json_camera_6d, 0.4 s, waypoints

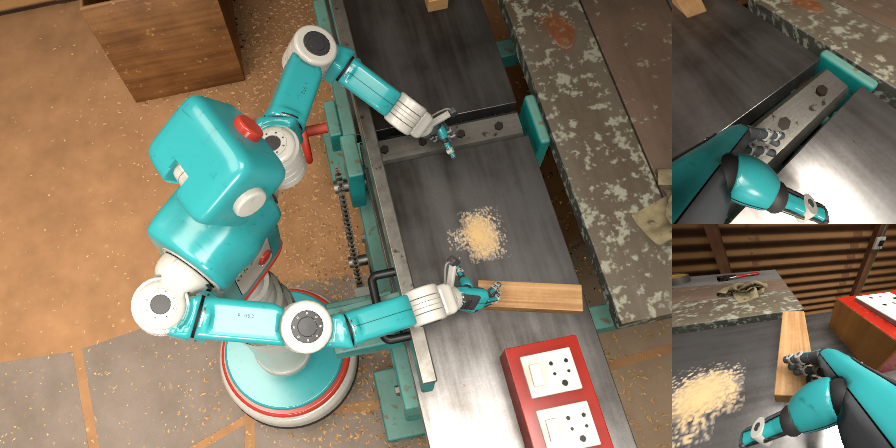R 255 97 1262, 24 -44 87, 90 43 -4, 63, tips 10 -8 81, 14 69 82, 3 70 83, -6 69 81, -18 67 69. L 233 -154 1400, 62 68 38, -12 57 -81, 63, tips 10 8 81, 14 -69 82, 2 -69 82, -9 -63 82, -19 -69 68. Camera 1265, -8 -39 -92
{"right": {"position": [0.255, 0.097, 1.262], "rotation": [0.353, -0.792, -0.499, 0.904, 0.426, -0.038], "gripper": 0.063, "thumb": [0.010, -0.008, 0.081], "index": [0.014, 0.069, 0.082], "middle": [0.003, 0.070, 0.083], "ring": [-0.006, 0.069, 0.081], "little": [-0.018, 0.067, 0.069]}, "left": {"position": [0.233, -0.154, 1.400], "rotation": [0.771, -0.462, -0.438, -0.124, 0.566, -0.815], "gripper": 0.063, "thumb": [0.010, 0.008, 0.081], "index": [0.014, -0.069, 0.082], "middle": [0.002, -0.069, 0.082], "ring": [-0.009, -0.063, 0.082], "little": [-0.019, -0.069, 0.068]}}

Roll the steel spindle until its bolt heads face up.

{"right": {"position": [0.253, 0.097, 1.264], "rotation": [0.361, -0.787, -0.499, 0.902, 0.430, -0.025], "gripper": 0.063, "thumb": [0.010, -0.008, 0.081], "index": [0.014, 0.069, 0.082], "middle": [0.003, 0.070, 0.083], "ring": [-0.016, 0.070, 0.080], "little": [-0.019, 0.069, 0.068]}, "left": {"position": [0.231, -0.158, 1.392], "rotation": [0.771, -0.464, -0.437, -0.124, 0.563, -0.817], "gripper": 0.063, "thumb": [0.010, 0.008, 0.081], "index": [0.014, -0.069, 0.082], "middle": [0.002, -0.070, 0.082], "ring": [-0.011, -0.070, 0.080], "little": [-0.019, -0.069, 0.068]}}
